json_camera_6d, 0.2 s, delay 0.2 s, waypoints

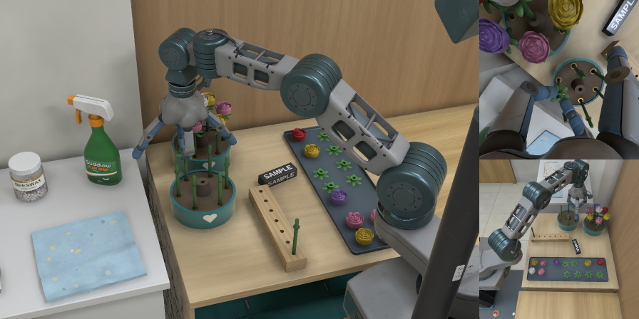R -126 -24 1467, -2 78 63, 25 61 -75, 14, tips 0 -17 156, 111 0 148, 0 16 156, -111 0 148. Base. Camera 1059, 2 -78 -63
{"arm": {"position": [-0.126, -0.024, 1.467], "rotation": [0.967, -0.147, 0.209, 0.255, 0.613, -0.748], "gripper": 0.014, "thumb": [0.000, -0.017, 0.156], "index": [0.111, 0.000, 0.148], "middle": [0.000, 0.016, 0.156], "ring": [-0.111, 0.000, 0.148]}, "base": [0.000, 0.000, 0.000]}

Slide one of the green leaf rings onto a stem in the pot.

{"arm": {"position": [-0.126, -0.021, 1.470], "rotation": [0.968, -0.146, 0.203, 0.250, 0.616, -0.747], "gripper": 0.012, "thumb": [0.000, -0.016, 0.155], "index": [0.111, 0.000, 0.148], "middle": [0.000, 0.015, 0.156], "ring": [-0.111, 0.000, 0.149]}, "base": [0.000, 0.000, -0.001]}
